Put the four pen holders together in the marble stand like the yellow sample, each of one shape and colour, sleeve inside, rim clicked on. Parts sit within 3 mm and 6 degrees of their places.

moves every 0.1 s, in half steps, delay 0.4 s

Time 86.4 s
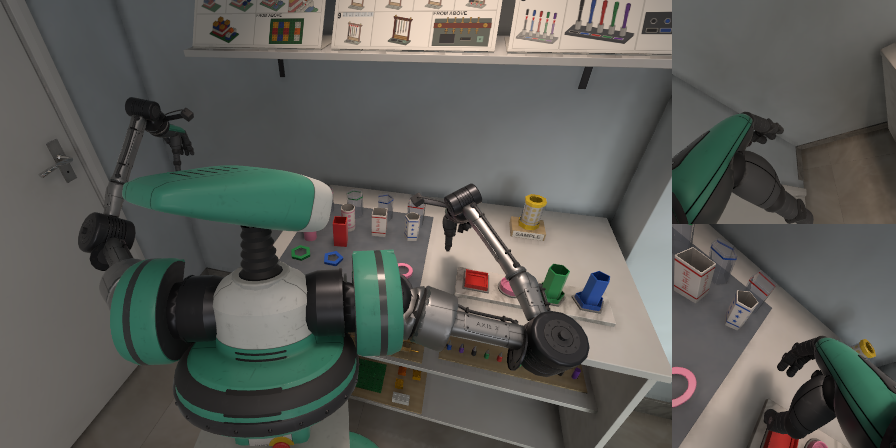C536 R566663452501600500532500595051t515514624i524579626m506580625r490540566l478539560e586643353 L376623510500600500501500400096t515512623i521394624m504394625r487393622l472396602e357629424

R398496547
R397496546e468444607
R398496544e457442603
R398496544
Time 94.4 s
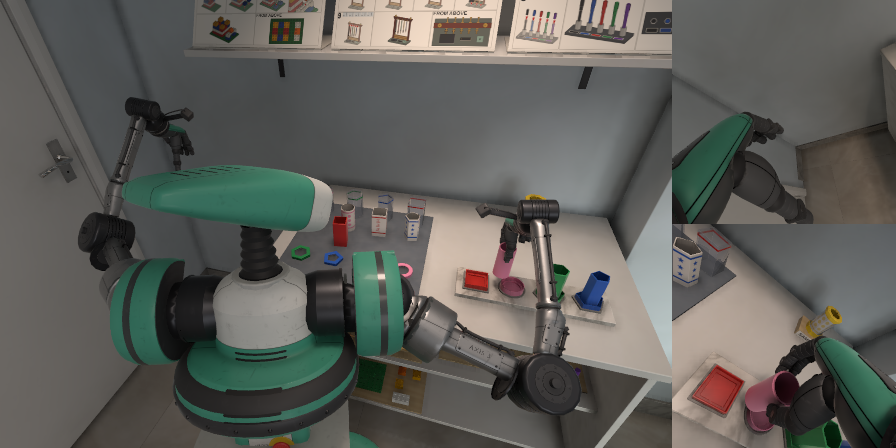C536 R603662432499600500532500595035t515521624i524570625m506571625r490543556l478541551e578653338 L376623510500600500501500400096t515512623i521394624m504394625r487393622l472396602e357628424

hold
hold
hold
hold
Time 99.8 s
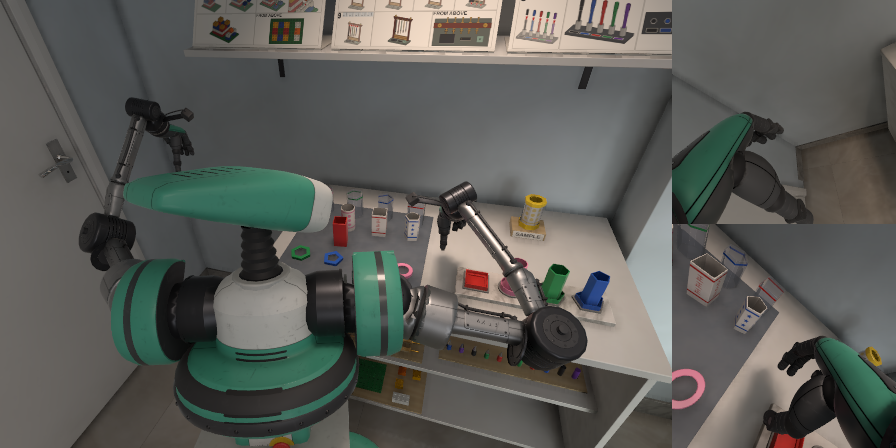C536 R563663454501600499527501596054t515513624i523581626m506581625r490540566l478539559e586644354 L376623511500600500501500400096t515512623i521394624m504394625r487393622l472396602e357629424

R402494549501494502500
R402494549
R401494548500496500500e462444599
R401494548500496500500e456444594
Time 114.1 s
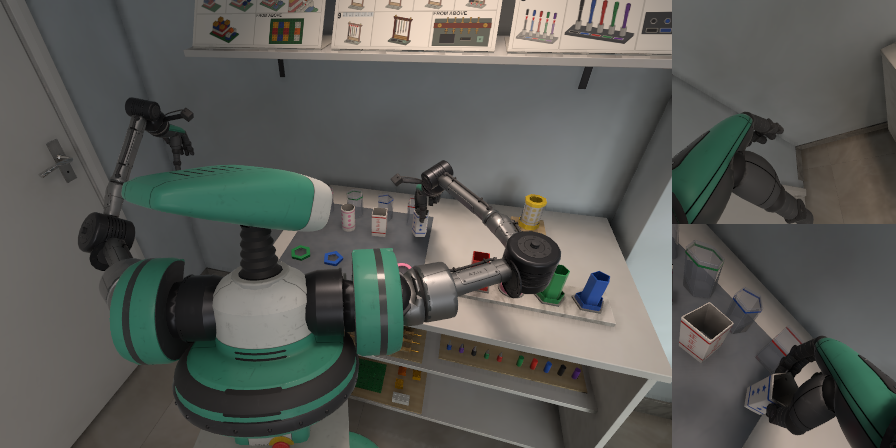C536 R559667487500600500510500599035t515521624i524570625m507571625r491540560l479540555e586627386 L376623511500600500501500400096t515512623i521394624m504394625r487393622l472396602e357628424

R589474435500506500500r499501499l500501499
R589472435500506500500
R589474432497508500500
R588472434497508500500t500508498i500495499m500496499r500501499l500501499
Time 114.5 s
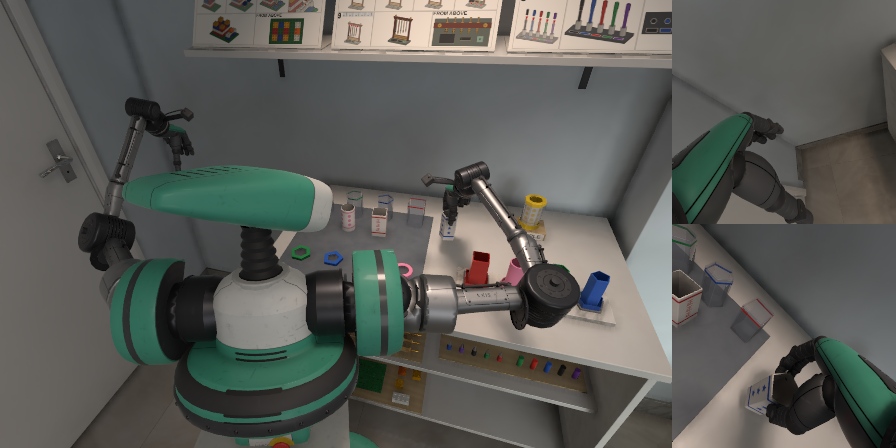C536 R577660473500600500514500599035t515521624i524570625m507571625r491541557l479540552e588633370 L376623510500600500501500400096t515512623i521394624m504394625r487393622l472396602e357629424

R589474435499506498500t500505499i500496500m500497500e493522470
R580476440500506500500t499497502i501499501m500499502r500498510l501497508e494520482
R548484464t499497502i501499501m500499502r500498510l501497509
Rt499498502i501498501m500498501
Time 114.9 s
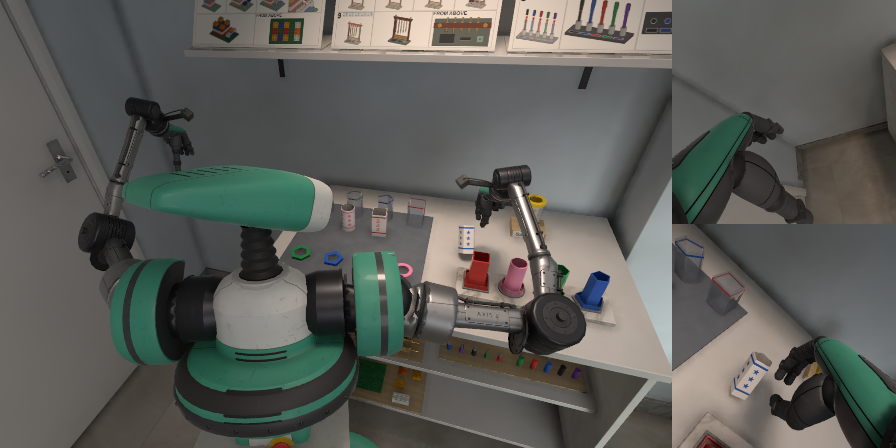C536 R596655459500600500519500598017t516532623i523564624m506566623r490542557l478541552e587641360 L376623510500600500501500400096t515512623i521394624m504394625r487393622l472396602e357629424

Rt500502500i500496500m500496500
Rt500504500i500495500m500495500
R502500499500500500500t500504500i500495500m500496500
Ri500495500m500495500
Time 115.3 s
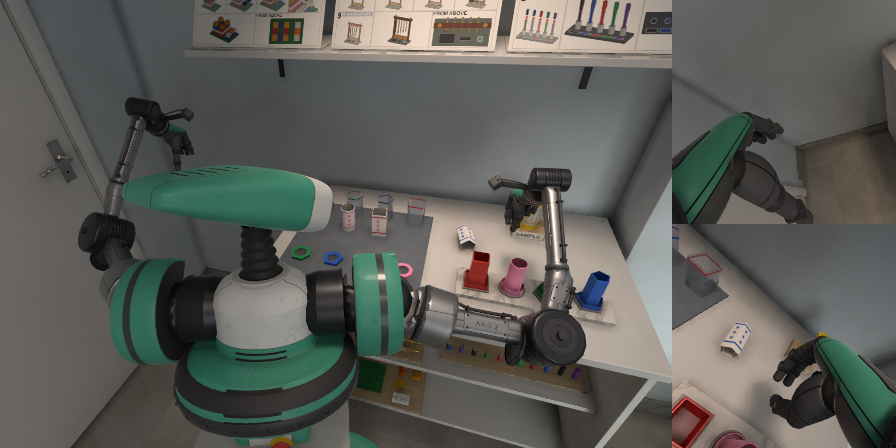C536 R609651449499600501522500598016t515531624i524562625m507564625r490540565l479539559e586644355 L377623510500600500501500400096t515512623i521394624m504394625r487393622l472396602e357628424

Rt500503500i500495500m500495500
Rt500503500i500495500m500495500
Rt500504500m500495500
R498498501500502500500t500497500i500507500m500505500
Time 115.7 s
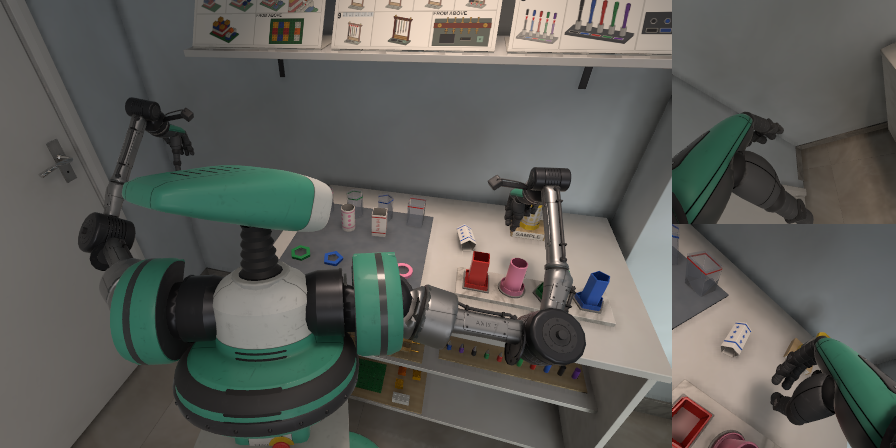C536 R609651449499600500522500598007t515535624i524556625m506558625r490540566l479539560e586644355 L376623511500600500501500400096t515512623i521394624m504394625r487393622l472396602e357629424

R496500505499506498500t500490500i500514500m500512500
R492502513498512497500t500484500i500519500m500518500
R490506523495522496500t500482500i500519500m500518500
R487508532494530495500t500482500i500518500m500518500
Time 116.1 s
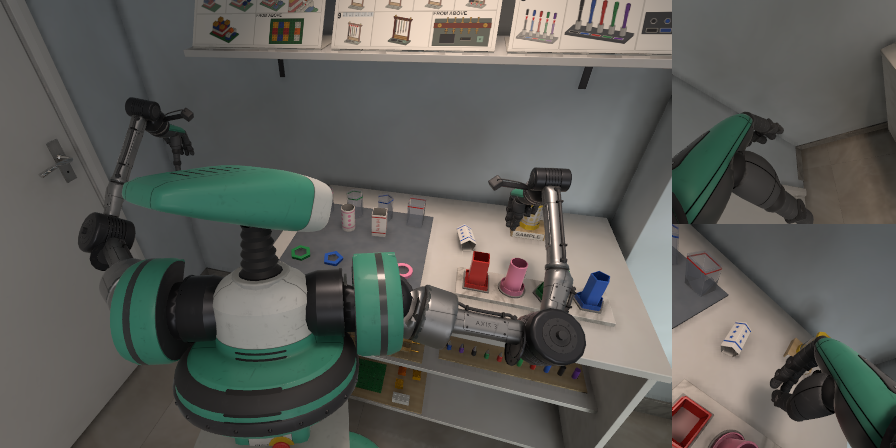C536 R609651449499600500522500598000t515539624i524551626m507553625r490540566l479539560e586644355 L376623511500600500501500400096t515512623i521394624m504394625r487393622l472396602e357628424

R485510536492534493500t500482500i500518500m500518500
R485512536492536493500
R486510538491538494500
R485510539491538494500
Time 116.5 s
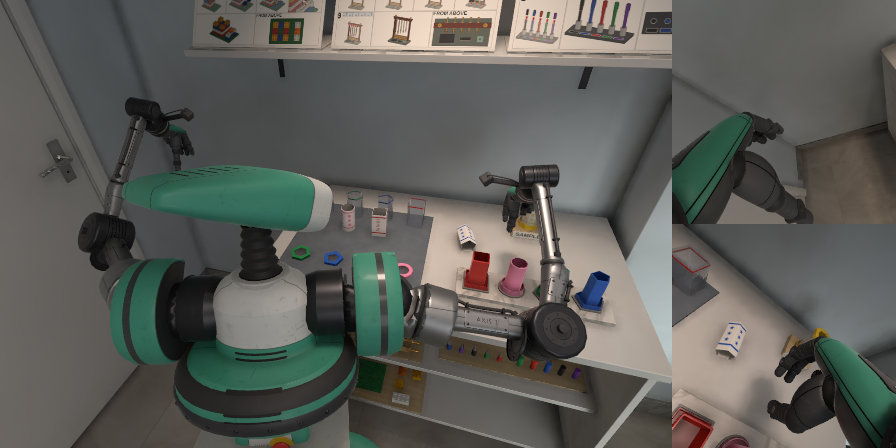C536 R607652452501600497533502594035t515522624i524572626m507572625r490540566l479539560e586643357 L376623510500600500501500400096t515512623i521394624m504394625r487393622l472396602e357628424

R485510539491536492500
R483512538491536492500
R485510536492536493500
R485510536492536493500
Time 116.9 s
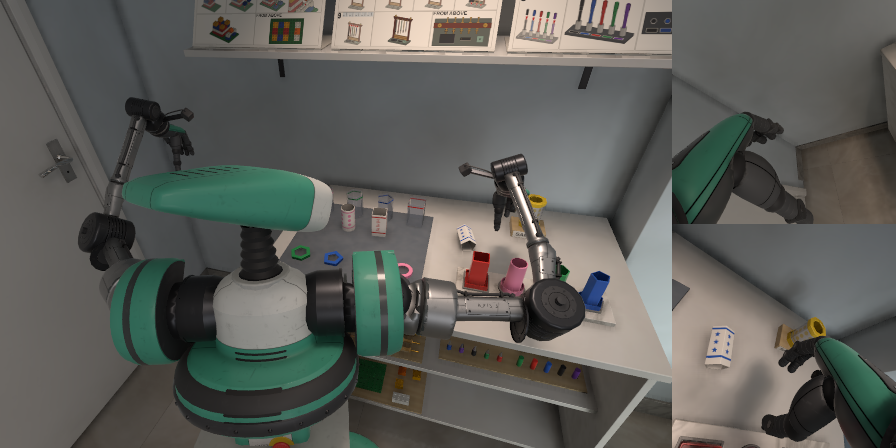C536 R605654460504599490557506582065t515507624i524587626m507587625r490540566l479539560e588636364 L376623510500600500501500400096t515512623i521394624m504394625r487393622l472396602e357628424

R486510538492538493500
R486510538492538493500
R486510538490536493500e477468575
R486510538490536493500e471470577
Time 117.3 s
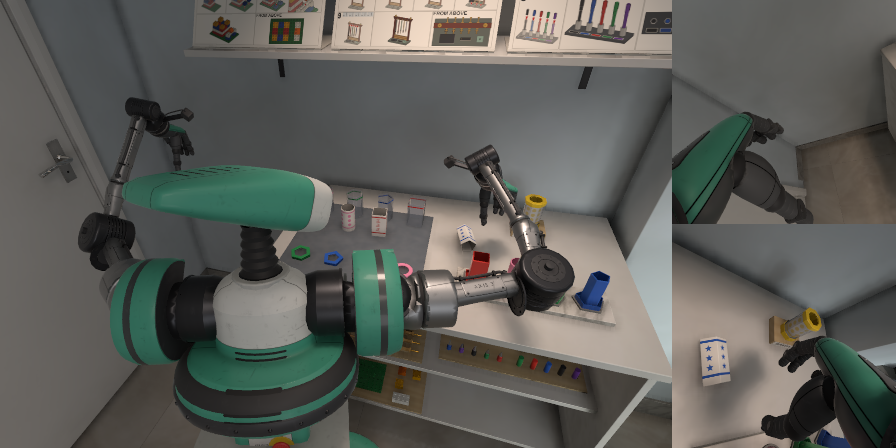C536 R602657468505598483577507563065t515507624i524587626m507587625r490540566l479539560e588630377 L376623510500600500501500400096t515512623i521394624m504394625r487393622l472396602e357628424

R485510536492536493500e466474574
R485512536492536493500e460478573
R486510538492536493500e452486576
R487514535492536493500e446492578
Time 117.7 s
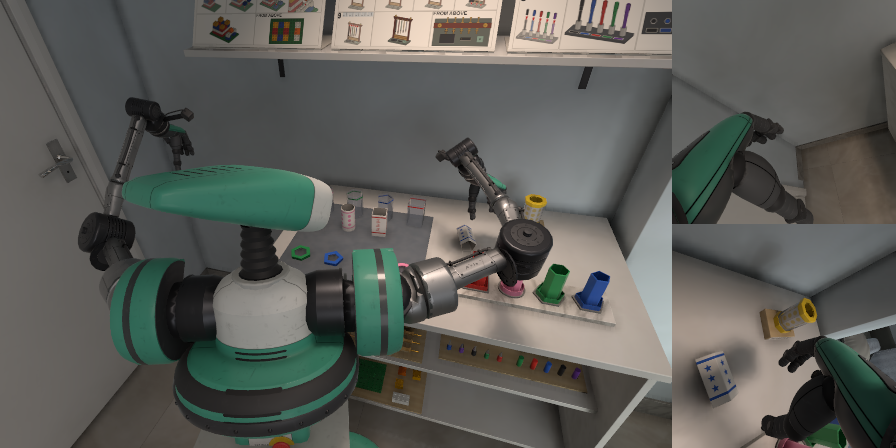C536 R599659476504597474591507540066t515507624i524587626m507587625r490540566l479539560e584623392 L376623511500600500501500400096t515512623i521394624m504394625r487393622l472396602e357628424

R489518531492536493500
R490520530492534493500
R493542530494526495500
R494556532495516496500
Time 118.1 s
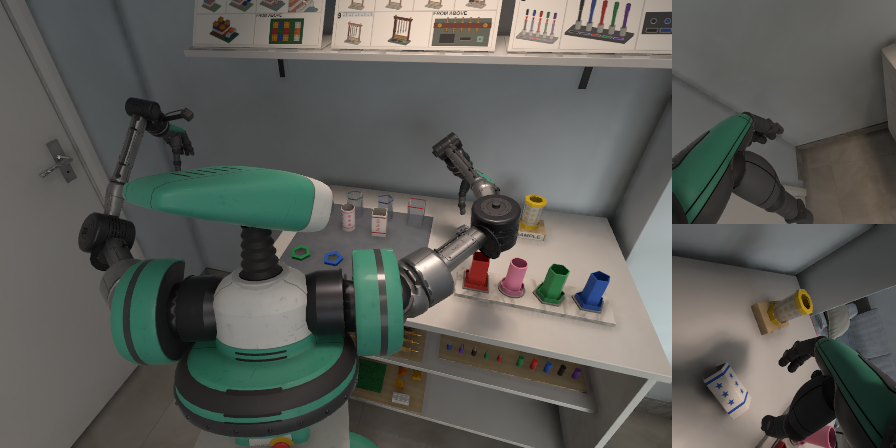C536 R596661483501595468599504514066t515507624i524587626m507587625r490540566l479539560e576619408 L376623510500600500501500400096t515512623i521394624m504394625r487393622l472396602e357629424

R498556524
R500542513
R502522503
hold
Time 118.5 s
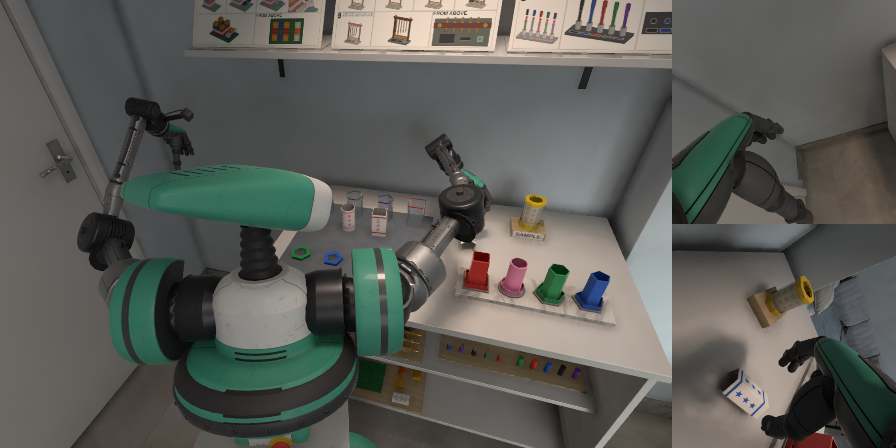C536 R594668490496593463600501492066t515507624i524587626m507587625r490540566l479539560e563621423 L376623510500600500501500400096t515512623i521394624m504394625r487393622l472396602e357628424

hold
hold
R500498500
hold
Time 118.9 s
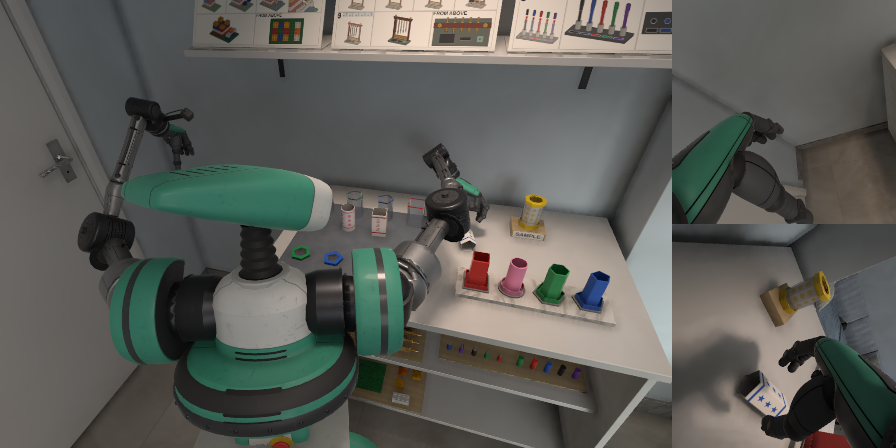C536 R594675492497593463600500490066t515507624i524587626m507587625r490540566l479539560e557626429 L376623510500600500501500400096t515512623i521394624m504394625r487393622l472396602e357628424

R500510497
R502526493
R504538489500502500500
R504542489
R501540492
R500534493
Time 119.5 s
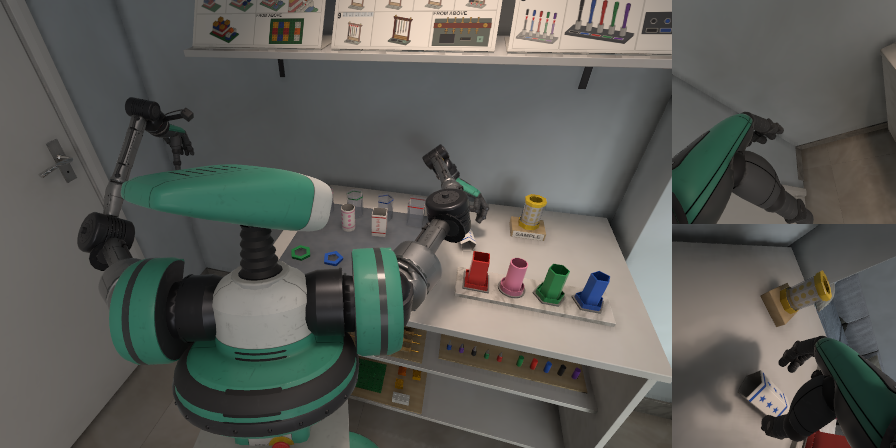C536 R594677492497593463600500490066t515507624i524587626m507587625r490540566l479539560e558626428 L376623510500600500501500400096t515512623i521394624m504394625r487393622l472396602e357628424

R501524494
R500510497
hold
Rt500502500m500499500
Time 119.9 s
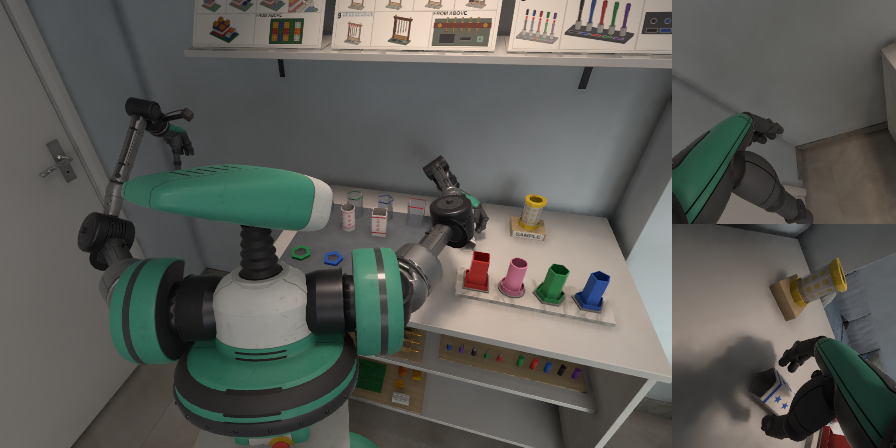C536 R595685490497593463599500490066t515507624i524587626m507587625r490540566l479539560e560629427 L376623511500600500501500400096t515512623i521394624m504394625r487393622l472396602e357628424

Rt500507500i500496500m500495500
hold
Ri500496500m500495500
Rt500504500i500496500m500495500
Rt500504500i500495500m500495500
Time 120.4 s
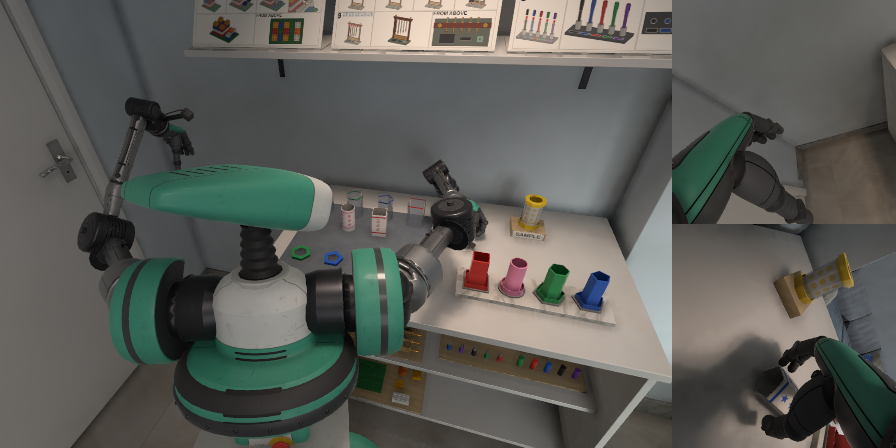C536 R595688490496593463599500490064t515508624i524587626m507587625r490540566l479539560e560631426 L376623510500600500501500400096t515512623i521394624m504394625r487393622l472396602e357628424

Ri500495500m500495500
Rt500503500i500495500m500495500
Rt500503500i500495500m500495500
Rt500504500i500494500m500495500
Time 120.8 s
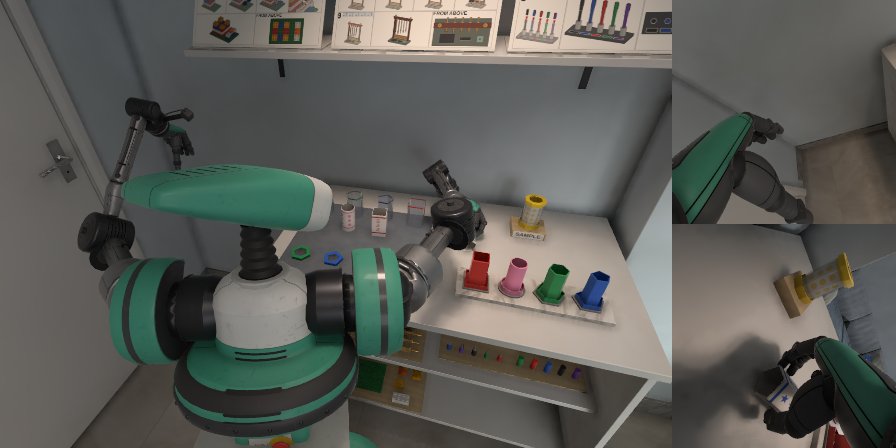C536 R595688490496593463599500490052t515514624i524582626m507580625r490540566l479539560e560631426 L376623511500600500501500400096t515512623i521394624m504394625r487393622l472396602e357628424

Rt500499500i500494500m499500500
Ri500494500m500501500
Rt499501500i499499500m500499500
Rt500507499i499498499m500496499r500500499l500500499
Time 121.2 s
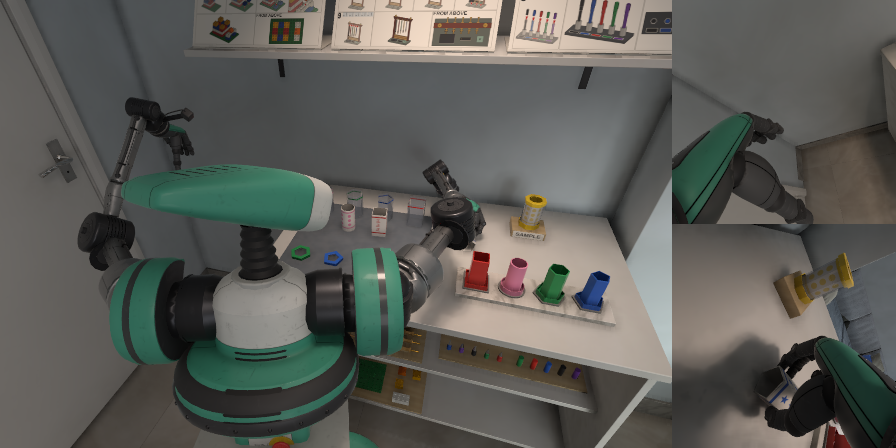C536 R595688490496593463599500490043t516517624i524576626m507575625r490540566l479539560e560631426 L376623511500600500501500400096t515512623i521394624m504394625r487393622l472396602e357628424

Rt501513499i499497499m500494499r500500497l500500497
Rt501514498i500495499m500494498l501500497
Rt501512498r500500497
R500488500i499493499m500493498r500500497l501501497
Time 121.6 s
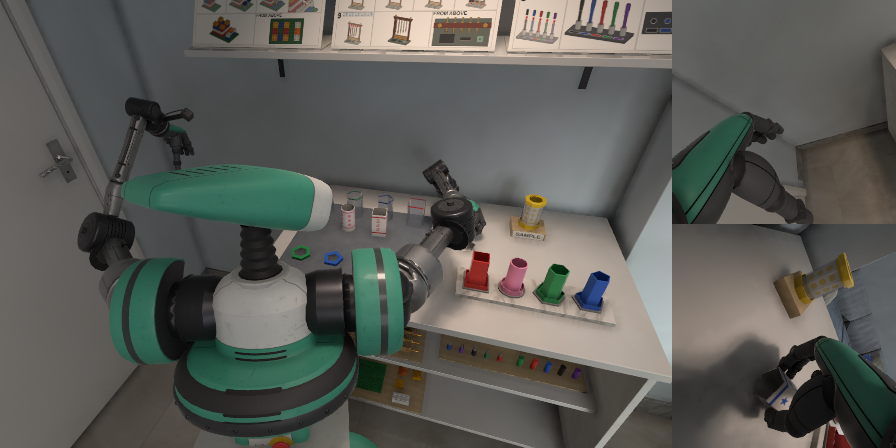C536 R595688490496593463599500490042t515516624i524572626m506575626r490540566l479539560e560631426 L376623511500600500501500400096t515512623i521394624m504394625r487393622l472396602e357628424

R500470500
R496458498504500502500r500500497
R489456496508498501500r500500497l500500498e526472475
R481466492517494502500e544470459
